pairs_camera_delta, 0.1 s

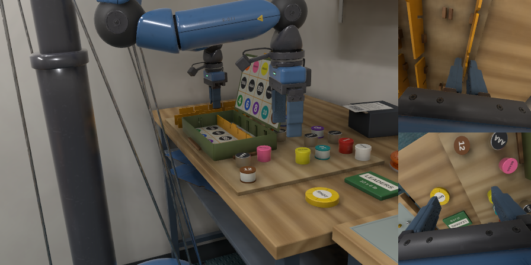R 183 -19 800, 6 95 30, -9 -30 95, 94. L 60 -104 1396, 6 95 31, -32 -27 91, 14. Base. Camera 376, -6 -95 -31

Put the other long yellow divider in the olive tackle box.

R: position x=+0 y=+0 z=+0 | L: position x=+0 y=+0 z=+0 grip=-14 | base forward=+0 left=+0 turn_left=+0.0
